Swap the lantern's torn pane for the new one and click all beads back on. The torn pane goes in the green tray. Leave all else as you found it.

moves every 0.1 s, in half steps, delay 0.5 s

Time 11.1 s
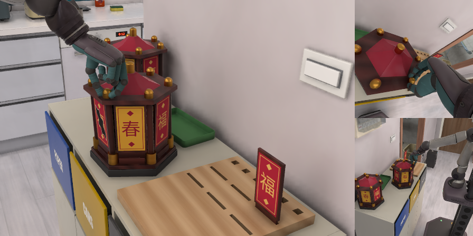C525 R462582462500600500600500502011t516529623i524556625m505554625r490541558l479541553e366496412

hold
hold
hold
Rt499520494
R500498500t499519494m499490495
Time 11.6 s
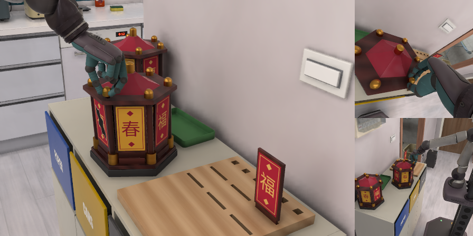C525 R462581462500600500600500501011t516529624i523556625m506554625r490542556l478541551e367496412

R500486500t498517494i498488495m500491495
R498470504t499516495i498489496m500492496
R492452518500498500500i498490496
R482440538500494500500t500516495i498492496
R463444569500488500500t501515496
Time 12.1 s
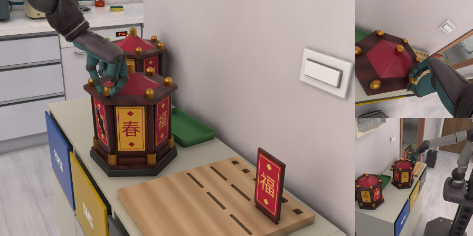C525 R462581463500600500600500501011t516529624i523556625m506554625r490543556l478541551e367496412

R443456596500480500500i498492497
R427480613500474500500m500493496
R420504621500472500500
R420526621500470500500t500509498i499494498m500495498
R424542622500470500500
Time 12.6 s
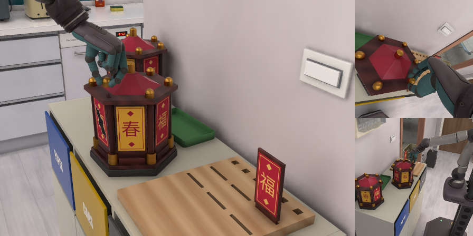C525 R461574466500600500600500503011t514528624i524555625m506555625r490543556l478541551e365497412

R431554621502470501500
R437564621502470501500
R442572619502472501500e600512550
R445576618502472501500
R449580618502474501500
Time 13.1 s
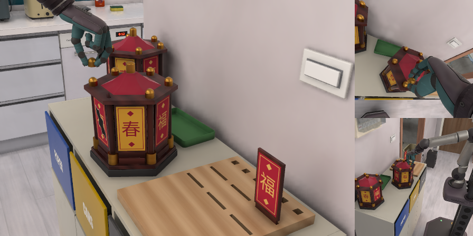C525 R448572488500600500598500520012t514527624i524555625m507555625r490543556l478541551e370496413

R452584616502474501500
R454588615500476500500
R456592612500476500500t501512497
R455594609501478498500t502514496i498493497m499494497
R456596605503480499500t502516496m499493497e554562609
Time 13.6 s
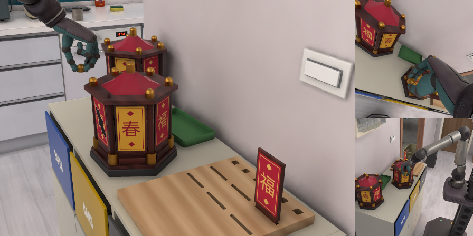C525 R436585512500600500592500538012t514527624i524555625m507555625r490543556l478541551e388499423

R455598603503480499500t502515496i498492497
R455602598502480501500
R455602592502482501500m500493496
R459600583502484501500
R469590559
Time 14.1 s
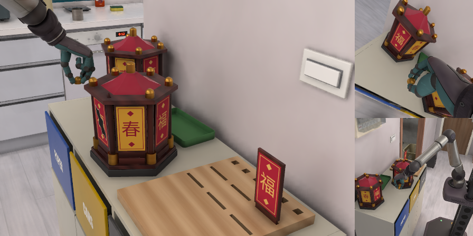C525 R427603534500600499585500553012t515528624i524555625m506555625r490543556l478541551e403508443

R482580534501494498500
R490562513e505536539
R497544503t500511497i498494497m499495497
R498526499t500504499i499498499m500498499
Rt500499500i500501500m500501500
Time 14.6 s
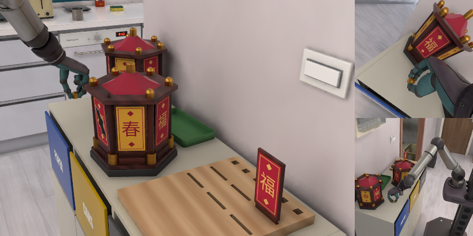C525 R419623553500600500578501563012t515528624i524555625m506554625r490543556l478541551e408522462

Rt500497500i500503500m501503500
Rt500495500i500505500m500505500
Rt500491500i501515500m500516500r500500503l500500503
Rt500495500i500513500m500514500r500499504l500499503
Rt500501500i500508500m500508500r500498507l501498506
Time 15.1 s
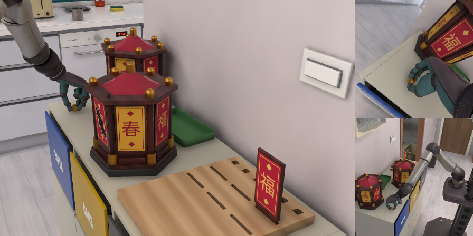C525 R417633556500600500577500564013t515527624i524556625m506555625r490543556l478541551e408526468

Ri499501500
Rr500501503l500500503
Rr500500502l500500502
hold
hold
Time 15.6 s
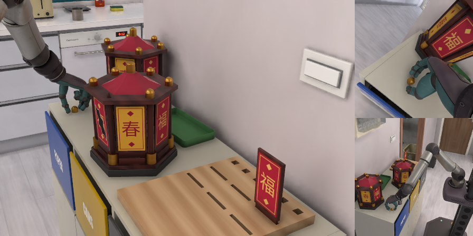C525 R417634556500600500577500564036t515520624i524571625m507571625r490541561l478540555e408527468

Rr500499501l500500501
hold
R499496497
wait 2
R500478496
R501456492
R507434477
R515420459500498500500
R526408433
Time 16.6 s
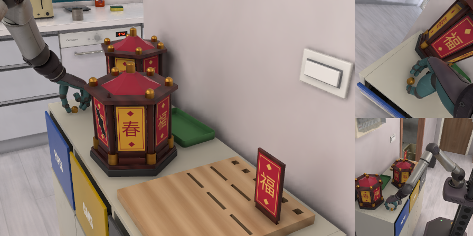C525 R417633556500600500577500564033t515522624i523570625m506570625r490540566l478539560e408526468

R534400412500496500500
R539398399e489426379
R541400391500496500500
R543404386500494500500
R544406384500492500500
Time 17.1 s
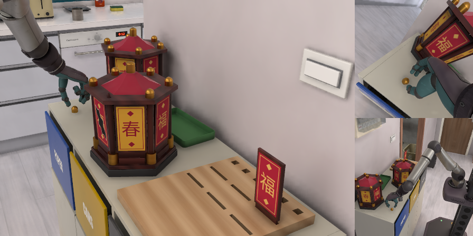C525 R419624553500600500577500564033t515522624i523570625m506570625r490540566l478539560e408519459

R545408380500490500500
R545410380500488500500
R545414380499488502500
R544416382497486501500
R542422388498486499500
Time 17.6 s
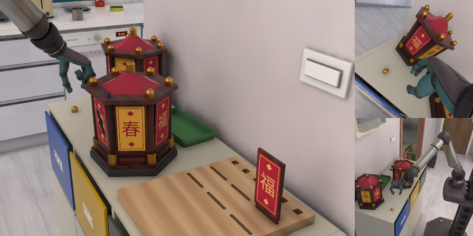C525 R427605534500600500575499566033t515522624i523570625m506570625r490540566l478539560e403505435

R542428392498484499500
R544438393500484500500
R551442387500486500500e374498522
R557450389502486501500e405502526
R555462399
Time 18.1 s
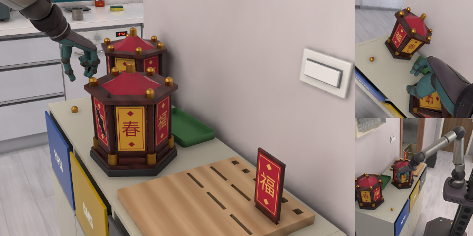C525 R435588511500600500570500572033t515522624i523570625m506570625r490540566l478539560e386497414

R545476421503492499500
R530490449
hold
hold
hold
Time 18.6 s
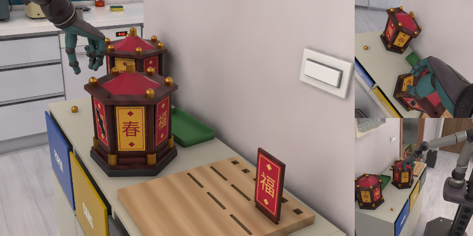C525 R445577490500600499563501578033t515522624i523570625m506570625r490540566l478539560e364497415

hold
hold
hold
R499508497
R497520497
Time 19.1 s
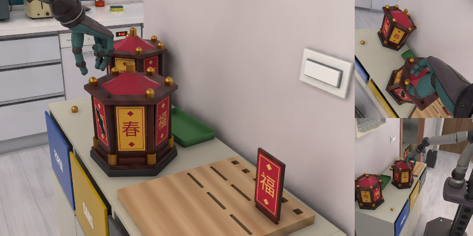C525 R450575482500600500561500579033t515523624i523570625m506570625r490540566l478539560e363497416

R497530497
R497532497
R497532497
R499528497
R499520497
R499510497
R499504497
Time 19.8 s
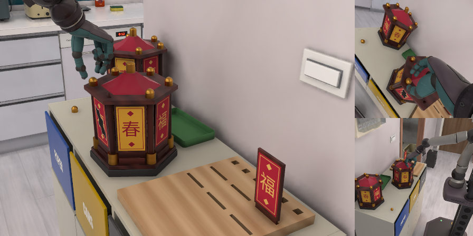C525 R449578482500600500561500579033t515523624i523570625m506570625r490540566l478539560e364497415

Rt500504500i500496500m500496500
hold
Rt500504500i500496500m500496500
Rt500503500i500496500m500496500
Rt499503500i500496500m500496500
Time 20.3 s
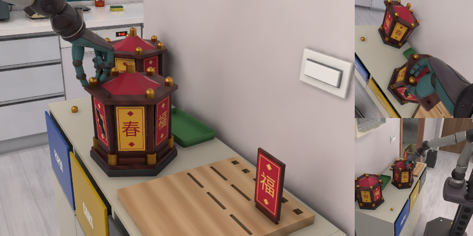C525 R449582482500600500561500579032t515523624i523570625m506570625r490540566l478539560e366496414

Rt499503500i500495500m500496500
Rt500503500i500495500m500496500
Rt500503500i500495500m500496500
Rt500499500i500497500m500496500
Rt501507498i499497499m500497499l501500499
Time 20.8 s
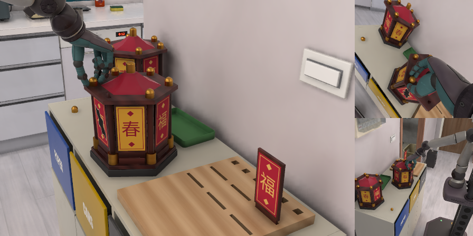C525 R449582482500600500561500579019t515529624i523563625m506563625r490540566l478539560e366496414

Rt502517495i499493497m499494497r500500497l501500497
Rt503525492i498490496m499491495
Rt502522492i498490496r500500497l501500497
R498498499t502522492i498488496m500489495r500500497l501500498
R494498498l500500498
R492496499r500500497l500500498
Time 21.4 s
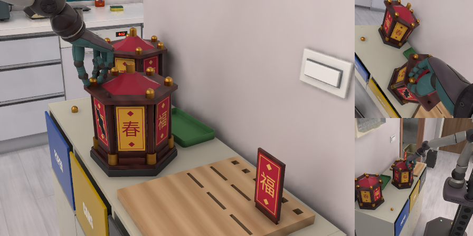C525 R449582482500600500561500579014t515530624i523559625m506560625r490540565l479539559e366496414

R488496497l500500498
R488494497r500501497l500501498
R490492498
R501490498
R509490499m499487494r500501499l500501499
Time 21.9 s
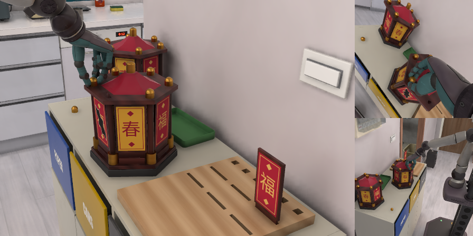C525 R449583482500600500561499579011t515532624i524558625m506560625r490540561l479540555e366496415

R510490498
Rt503518494i498490496m499489495r499501499l500501499
Rt502514495i498492497m500492496r499501499
hold
Rr500502499
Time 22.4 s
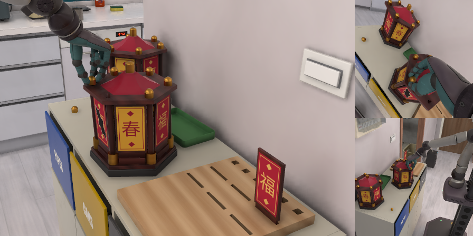C525 R448581482501600500561499579011t514533624i524558625m506560625r490541557l479541552e364497415

hold
R501498498
R503486499t502513496i498493497m499493497
R501472503i498494498
R495462522500502500500t502512497m500494498
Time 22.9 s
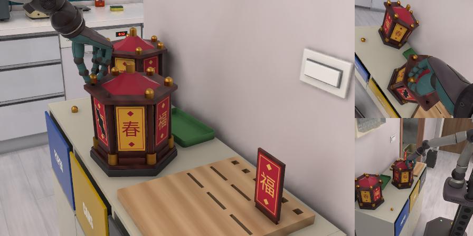C525 R449581482500600500561500579012t515532624i524558625m507560625r490542556l478542551e365496415

R483462547499506502500
R471486581499508502500t501511497
R461514605499510502500
R455542620500510500500
R452560627503510499500
R450574626503510499500
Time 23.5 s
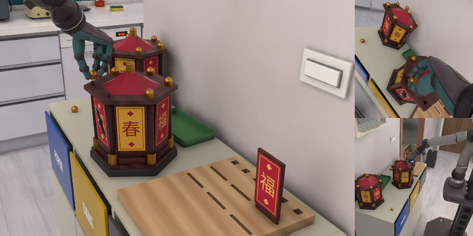C525 R449577484500600500561500579012t515532624i523559625m506560625r490543556l478542551e365497415

R450586622503512499500
R448594615501512498500
R450600609501512498500t501514496i499492497m499493497
R450604605501512498500t501516495i499491497m499492496
R450606600503512499500
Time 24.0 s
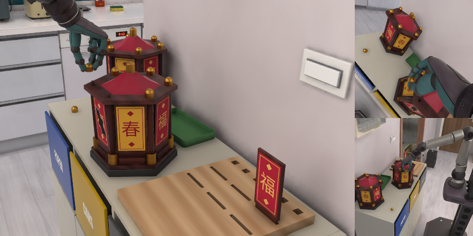C525 R441583507499600499567501575012t515532624i523559625m507560625r490543556l478542551e385497413

R451608599503512499500t501515495
R453610593503512499500i498492497
R455610588501512498500
R461608579501510498500
R470598557
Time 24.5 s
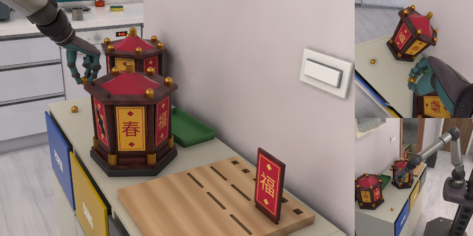C525 R432600526499600499572501570011t515532624i524558625m506559625r490543556l478542551e401504433

R482586534
R490564513503502499500
R497546503t501512497i499494498m500494498
R498526499t500504499i500498499m500498499
Rt500499500i500501500m500501500
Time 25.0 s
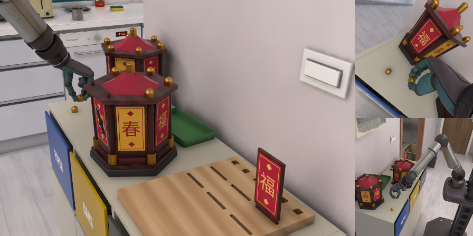C525 R424622544499600499577501564011t515532624i524558625m506559625r490543556l478542551e404516457

Rt500497500i500503500m500503500
Rt500495500i500505500m500505500
Rt500491500i500512500m500510500r500498504l501498502
Rt500495500i500510500m500508500r500499503l500499503
Ri500505500r500498506l500498506
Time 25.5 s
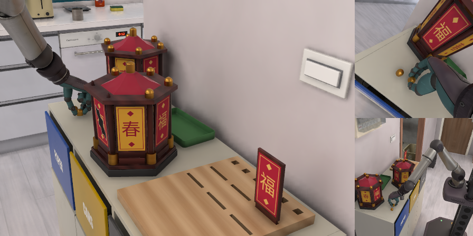C525 R422633547500600500578500563013t515531624i524559625m506560625r490543556l478542551e404520464

Rr500499504
Rr500500504l500500503
Rr500500502l501500502
Rr500500502
Rr500500502
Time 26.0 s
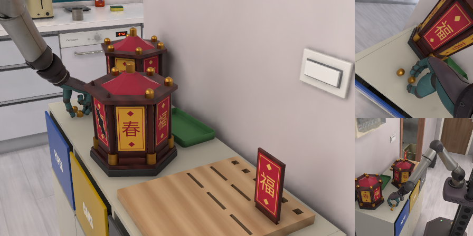C525 R422634547500600500578500563032t515523624i524570625m506570625r490542559l478540554e404520464

Rr500500502l500500501
Rr500499501
Rr500499501
hold
R499494497
R500478496
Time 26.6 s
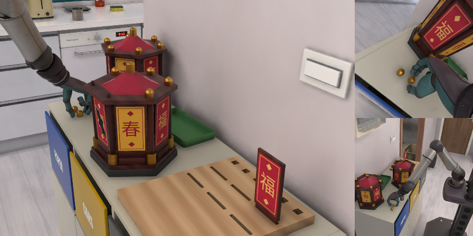C525 R422633547500600500578500563032t515523624i524570625m506571625r490540566l478539559e404520464

R500458494
R512436481
R524420469
R542404450e506452418
R555392436e504448402
R563384426
R565382421
R566384419
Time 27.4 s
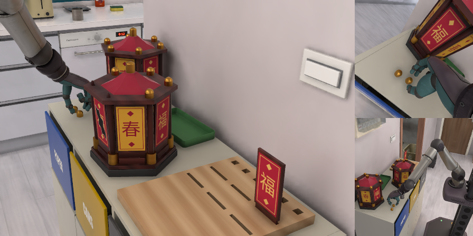C525 R423627546500600500578500563032t515523624i524570625m506571625r490540566l478539559e403516458

R567386417
R569388416
R570390414
R571394412500502500500
R573396411
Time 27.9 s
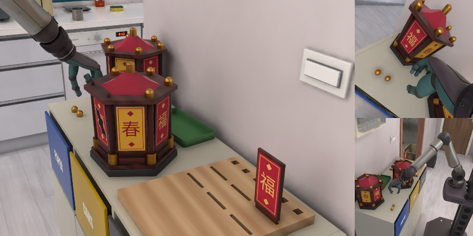C525 R434607534500600501578500563032t515523624i524570625m506571625r490540566l478539559e402506438

R575400408
R576404404498502499500
R579410398e465490453
R580418395498502499500
R583430389500504500500
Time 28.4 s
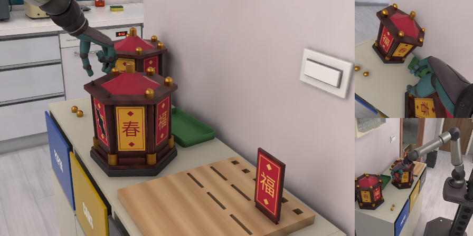C525 R449584517500600501578500562032t515523624i524570625m506571625r490540566l478539559e395500421

R585444384500506500500
R583470378500506500500
R580496375500506500500
R573528375500506500500
R565554380
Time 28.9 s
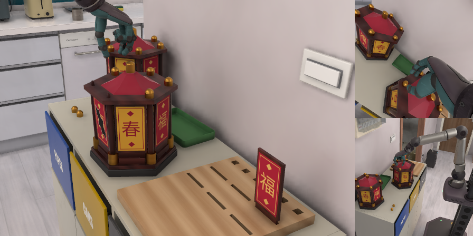C525 R463568500500600500579500561032t515523624i524570625m506571625r490540566l478539559e388498413

R551564398500504500500
R538562418
R521542448
R510524472
hold
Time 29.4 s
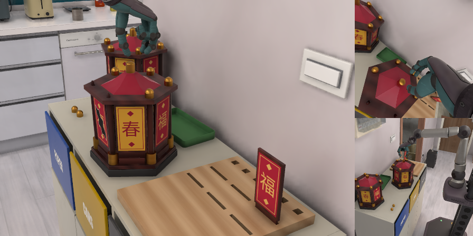C525 R479565477500600500581500558032t515523624i524570625m506571625r490540566l478539559e387498408

hold
hold
hold
hold
hold
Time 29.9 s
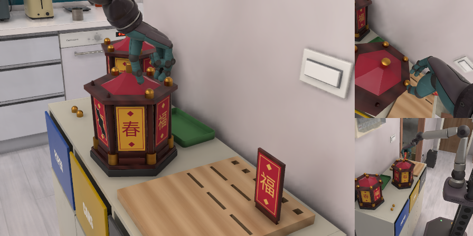C525 R486575465500600500582500557032t515523624i524570625m506571625r490540566l478539559e390499406

hold
hold
R496516500
R492530499
R492544499
R494542498e516504492
R496532498
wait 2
Rt500504500i500495500m500495500
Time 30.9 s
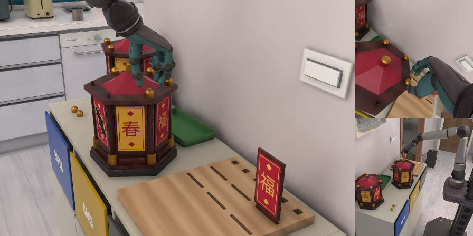C525 R485578465500600500582500557032t515523624i524570625m506571625r490540566l478539559e390499406

hold
Rt500504500i500495500m500495500
Rt500504500i500495500m500495500
Ri500495500m500495500
Rt500504500i499495500m500495500
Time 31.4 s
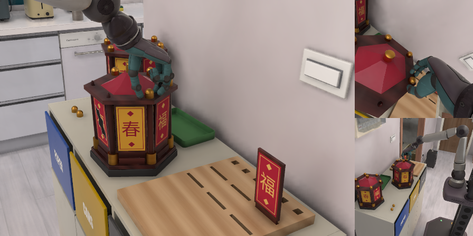C525 R485583465500600500582500557032t515524624i524570625m506571625r490540566l478539559e392499405

Rt500504500i499495500m500495500
Rt500499500i500495500m501500500
Rt500505499i500498499m500498499
Rt501515496i499495498m500494497r500500498l501500498
Rt502519494i498494497m499492496r500500497
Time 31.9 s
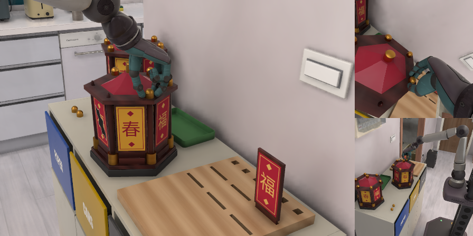C525 R485583465500600500582500557017t515529624i524561625m506562625r490540566l478539559e392499405

Rt502516494i498493497r500500497l501500497
Rt502516495i499492497m500491496r500500497
R504498495t501516495i499491497r500500497l501500498
R509496493r500500497l500500498
R511496489
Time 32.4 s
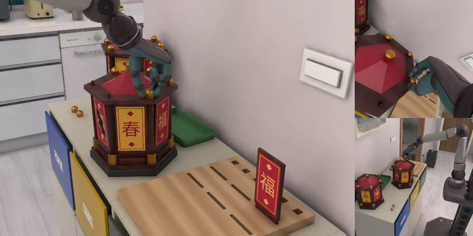C525 R485583465500600500582500557013t515532624i524558625m506560625r490540565l479539558e392499405

R510496487i498493498m499491497r500500497l500500498
R507494488t501518494l500501498
R505490489t501520493i498491496m499489495r500501498l500501498
R499488497t501522492i498489496m499488495l500501498
R497486503t501523491i497488495m499488494r500501499
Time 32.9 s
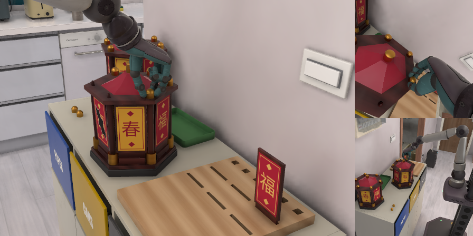C525 R486583464500600500582500557012t516532624i524557625m507560625r490540560l479539555e393499404

R496486505i497489496r499501499l500501499
Rt501522492m500487494
Rt501518494i498491497m501489495r500501499
Rt500515496i499493498m501490496r500501499
Rt500515495r500502499
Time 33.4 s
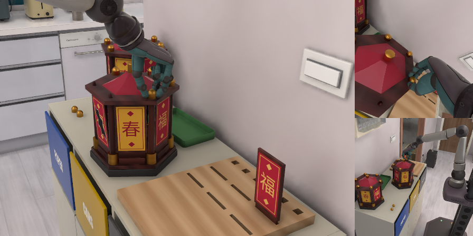C525 R486582464499600500582500557011t516533624i524557625m506560626r490541558l478541552e393499404

hold
R496496498i498494498m499491496
R496484500t500514496i498495498
R494468504t500513496
R486444514t500512496
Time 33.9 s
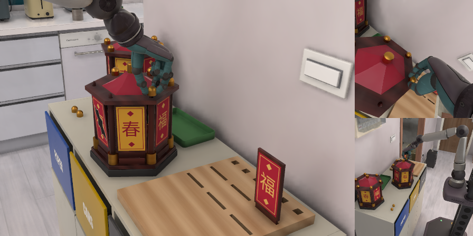C525 R486581464500600500582500557011t515532624i524557625m506560626r490542556l478541551e393499405

R474424526i499495498m500492496
R454410548
R436408571t500512497i499496499
R422426595500498500500
R414450609
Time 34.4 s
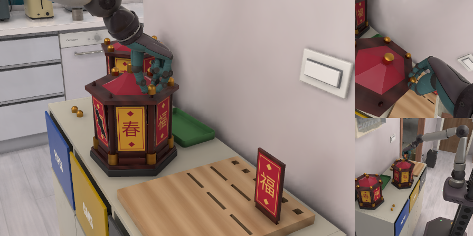C525 R485578465500600500582500557011t515532624i524557625m505560626r490543556l478542551e391499405

R410484619
R412512619
R412540617
R416560615
R418574609
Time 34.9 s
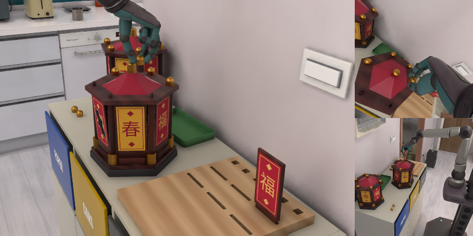C525 R475563477500600500582500557012t515532624i524557625m505560625r490543556l478542551e382497410

R420586603e564514533
R425594599
R429602594t500511496m501493497
R431608588
R433616583
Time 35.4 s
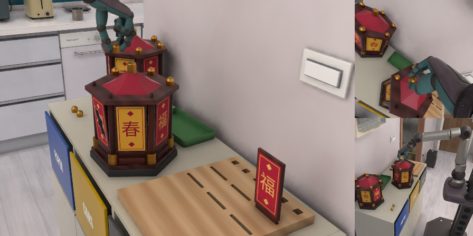C525 R459568500500600500582500558012t515532624i524557625m505560625r490543556l478542551e386497414

R437620578
R441624575
R443628570e544546603
R445630566
R449628561
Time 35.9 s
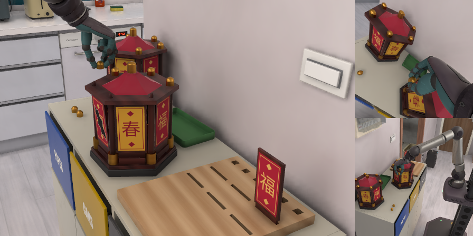C525 R444589520500600500582500558012t515532624i524557625m507560625r490543556l478542551e398501425

R454624554
R467610538t501512497m499492497
R480592522t501514496i499495498m499491496
R490570509t501516496i499494498
R496548500t501510497i499496498m500494497e511526531
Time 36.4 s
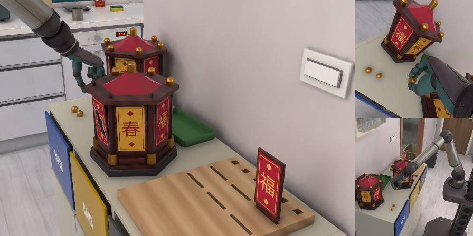C525 R434611533500600500582500558012t515532624i524557625m507560625r490543556l478542551e406510444

R496528498t500503499i499499500m500498499
R499512497t500498500i500501500m500501500
Rt500497500i500503500m500503500
Rt500495500i500505500m500505500
Rt500491500i500513500m500510500r500498504l500500503
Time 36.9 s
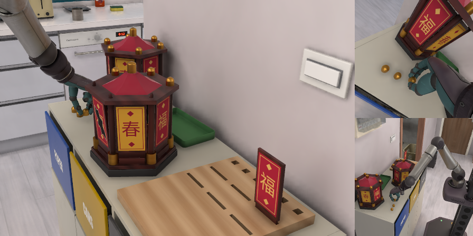C525 R429632540500600500582500558011t515532624i524557625m506561625r490543556l478542551e408518458

Rt500495500i500510500m500507500r500499503l500499503
Rr500498506l501498506
Rr500499504l500499503
Rr500500504l500500503
Rr500500502l500500502
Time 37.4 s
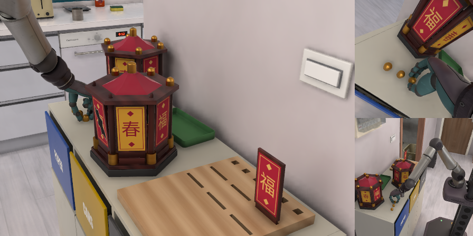C525 R428634540500600500582500558021t515527624i524562625m506565626r490543556l478542551e409519459

Rr500500502
Rr500500502
Rr500500502l501500501
Rr500499501
hold
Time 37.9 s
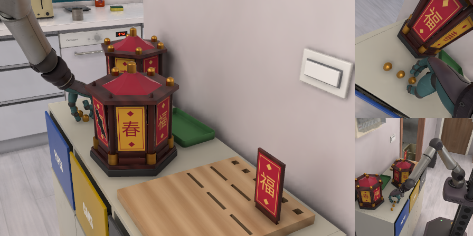C525 R428634540500600500582500558032t515523624i524570625m506571626r490541564l478540558e409519459

Rl500499501
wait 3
R502498496
hold
hold
R500478496
R502458494
R512432488
R523416477
R539398464
R550384453
